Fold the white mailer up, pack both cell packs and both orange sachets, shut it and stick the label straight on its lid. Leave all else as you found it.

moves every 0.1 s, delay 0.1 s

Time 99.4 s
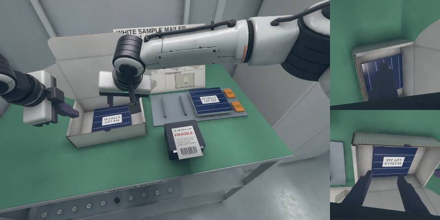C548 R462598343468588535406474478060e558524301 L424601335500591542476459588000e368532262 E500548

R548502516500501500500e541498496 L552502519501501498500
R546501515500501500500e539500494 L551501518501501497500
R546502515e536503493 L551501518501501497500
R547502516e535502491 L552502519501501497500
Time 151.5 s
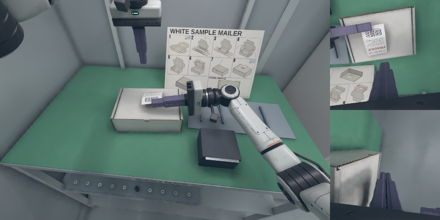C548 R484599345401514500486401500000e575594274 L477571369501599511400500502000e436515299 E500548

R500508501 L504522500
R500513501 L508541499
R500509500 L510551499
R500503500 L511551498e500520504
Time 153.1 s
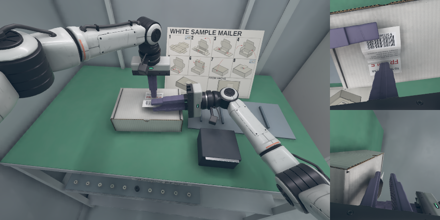C548 R484602345401514501486401500022e575595274 L484610367501599511400501502000e436534302 E500548

R530496497
R530495497 L499501500
R527492498e518494497 L499496500
R524487499 L500491498
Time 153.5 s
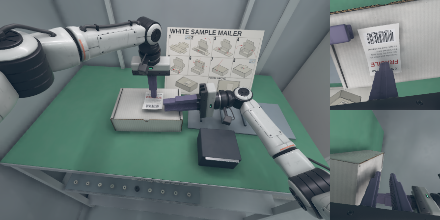C548 R498600344401514501486401500022e584594270 L484609367501599511400500502000e436533302 E500548

R522484499 L502492484
R522484499500499500540 L503499472e477488498
R522483500500500500540 L501506479
R522484500500500500540 L500510492
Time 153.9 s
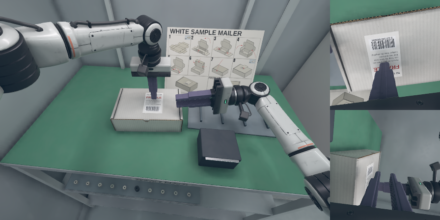C548 R507594343401514500486401500022e589592270 L485608360501599511400500502000e430530302 E500548

R522485500500500500540 L501508499
R522484500500500500540
R522484500500499500526 L500497501
R521486500 L500491498
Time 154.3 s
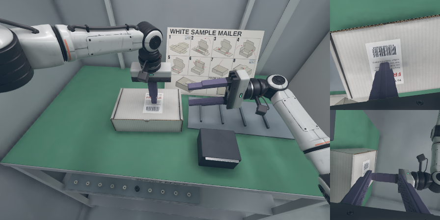C548 R518586343401515501485401500069e595588270 L485610359501599511400500502000e429531302 E500548

R513491499 L500492483
L500499469
L499507477
L499510493
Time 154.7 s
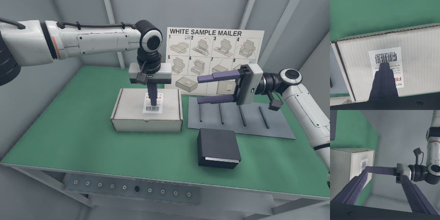C548 R522583343401515500485401500080e597586269 L485608351501599511400500502000e424528301 E500548

L500508500
hold
L501497500
L501491500e501492499
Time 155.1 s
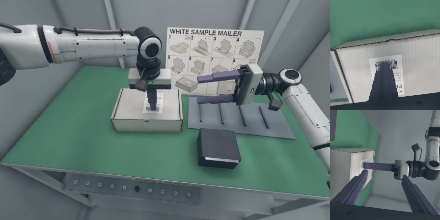C548 R522583343401515500485401500080e597586270 L484610350501599511400500502000e423529301 E500548

L500491500
L500496500
hold
hold
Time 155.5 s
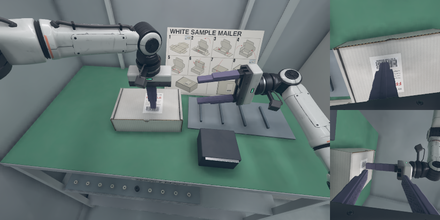C548 R522583343401515500485401500080e597586269 L484607350501599511400500502000e423527300 E500548

L499480500500500500540
L495460499500500500540
L482460498500500500540
R500500500 L468471496500500500540
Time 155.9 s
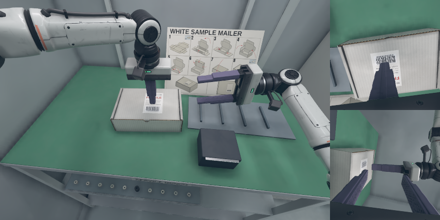C548 R522583343401515500485401500080e596586269 L484599349501599511400501502000e422523299 E500548

L459481495500500500540e465488487
L455488495499500500540e465490485
L453491495
L453492495
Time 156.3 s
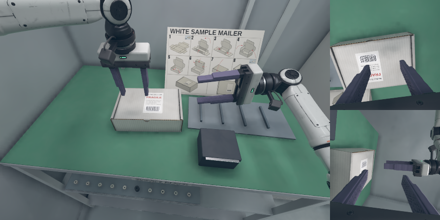C548 R522583343401515500485401500080e597586269 L464588347501599511400501502080e403517292 E500548

L453492495500500501500
L457492496
L474495497
L491499499
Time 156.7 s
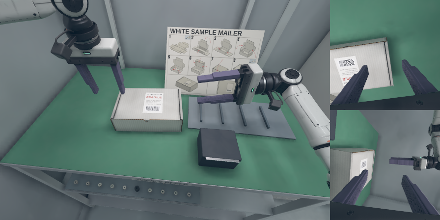C548 R522583343401515500485401500080e597586269 L447585345501599511400501502080e392518286 E500548

hold
hold
hold
hold
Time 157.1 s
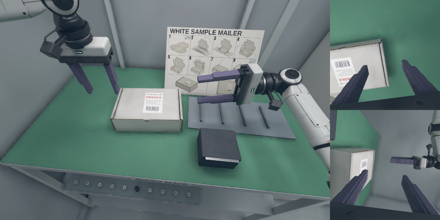C548 R522583343401515500485401500080e597586269 L444585345501599511400500502080e391518285 E500548

hold
hold
hold
hold
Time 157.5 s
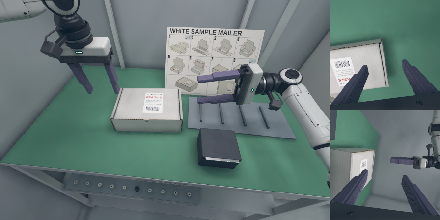C548 R522583343401515500485401500080e597586269 L444585345500599511400500502080e391518285 E500548

hold
hold
hold
hold
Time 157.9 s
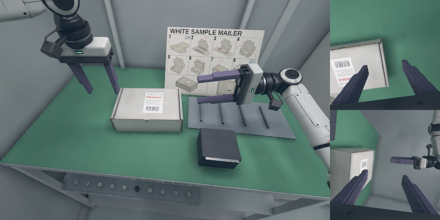C548 R522583343401515500485401500080e597586269 L444585345500599511400500502080e391518285 E500548

done
